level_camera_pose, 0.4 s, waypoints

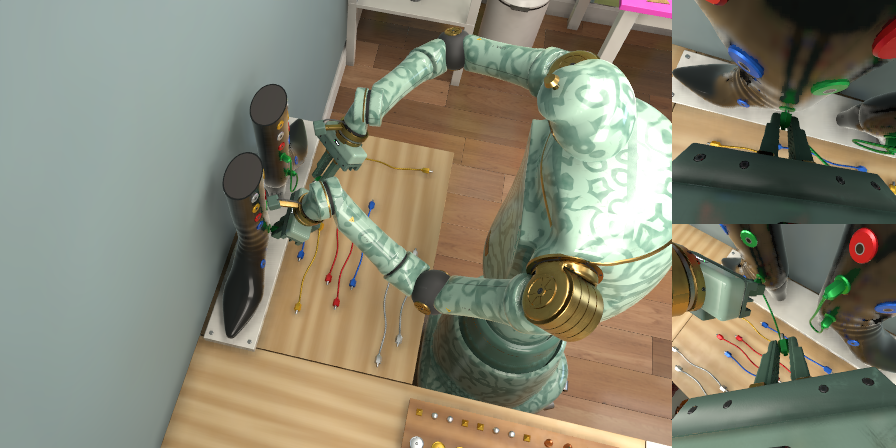R -14 1268 818, -48 82 -31, -53 0 85, 14. L -109 1324 709, -53 84 10, 18 0 98, 12. Base. Camera 1459, 1 88 48, 100 -2 0
R496817454452582469447500585014 L473831427447584510518500598012 B500500500

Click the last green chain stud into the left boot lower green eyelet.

R496817455451582470448500585000 L471831427446584510518500598000
